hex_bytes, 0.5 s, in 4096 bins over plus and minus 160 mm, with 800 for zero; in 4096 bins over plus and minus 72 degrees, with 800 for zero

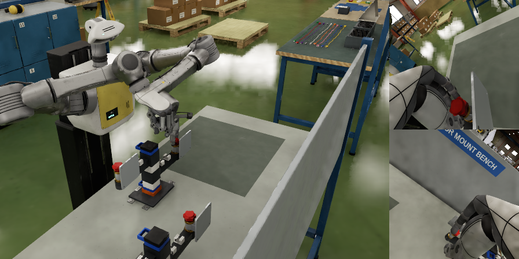R -98 583 1005, 0 100 0, 86 0 -51, 11, tips 15 32 134, 17 70 135, 7 47 80, -11 44 71. L -77 784 1285, 0 100 -3, -2 -3 -100, 28, tips 15 -28 134, 25 -76 136, 6 -70 134, -12 -47 60. Base. Camera 940, 1 50 87, 100 -1 0

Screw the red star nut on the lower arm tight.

800800800800800800E6F8008008008008008008008008008008008007FF7F87FB7FD7EF99EE258008008007FD8107F68007F4807800800800800800800
